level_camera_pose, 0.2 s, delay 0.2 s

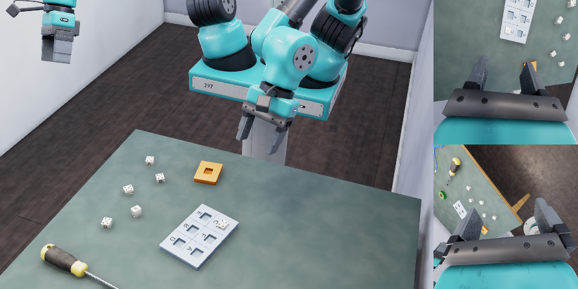R -387 529 1042, -12 86 -49, -55 36 75, 94. L 83 582 778, -32 90 -31, -83 -10 55, 58. Camera 778, 0 61 80, 100 0 0
R403632510488586451445536575094 L521646444468590469417490555058

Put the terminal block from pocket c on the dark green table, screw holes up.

L508667437473591467418497558040
